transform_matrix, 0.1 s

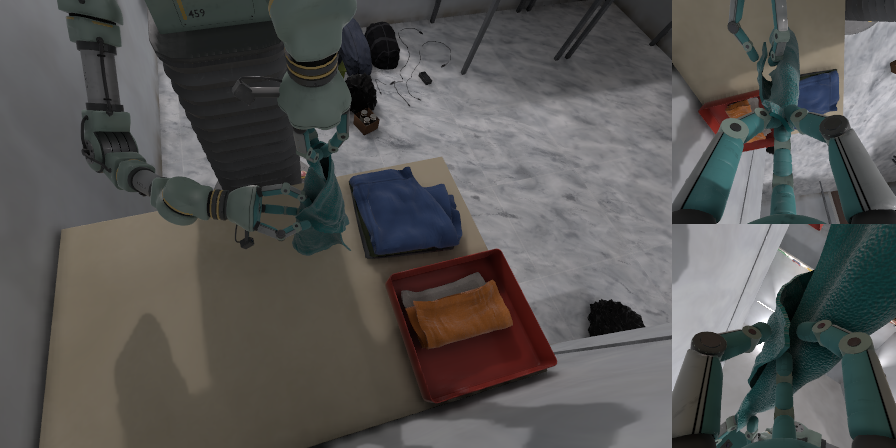R 581 81 307, 31 95 -9, -95 31 0, 30, tips 0 -23 147, 20 12 147, -19 12 146. L 562 113 479, -3 5 -100, -97 -26 1, 0, tips 0 8 148, 3 -7 146, -7 -6 148. Base. Camera 890 29 897, -41 16 -90, 27 96 5
right matrix: -0.030 -0.950 0.309 0.581 -0.089 0.311 0.946 0.081 -0.996 0.001 -0.094 0.307; gripper: 0.030; thumb: 0.000 -0.023 0.147; index: 0.020 0.012 0.147; middle: -0.019 0.012 0.146
left matrix: 0.257 -0.966 -0.026 0.562 -0.965 -0.258 0.045 0.113 -0.050 0.013 -0.999 0.479; gripper: 0.000; thumb: 0.000 0.008 0.148; index: 0.003 -0.007 0.146; middle: -0.007 -0.006 0.148
base: 0.000 0.000 0.000

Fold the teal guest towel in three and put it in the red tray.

right matrix: -0.029 -0.951 0.309 0.581 -0.089 0.311 0.946 0.081 -0.996 0.000 -0.093 0.307; middle: -0.020 0.012 0.147
left matrix: 0.258 -0.966 -0.026 0.562 -0.965 -0.259 0.046 0.113 -0.051 0.013 -0.999 0.479; gripper: 0.039; thumb: 0.000 -0.022 0.128; index: -0.026 0.015 0.118; middle: 0.027 0.016 0.117
